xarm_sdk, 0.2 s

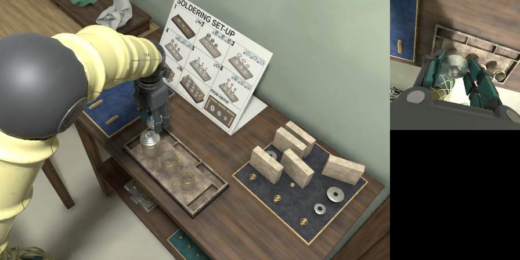R 665 -201 161, 0 1 -100, -17 -98 -1, 49. Camera 199 -687 977, 49 36 -79, 60 -80 0
arm.set_servo_cartesian([665.0, -201.0, 160.8, -179.5, -0.1, -10.0])
arm.set_gripper_position(375)

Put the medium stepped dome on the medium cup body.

arm.set_servo_cartesian([644.9, -237.4, 160.7, -179.9, 0.0, -10.1])
arm.set_gripper_position(345)
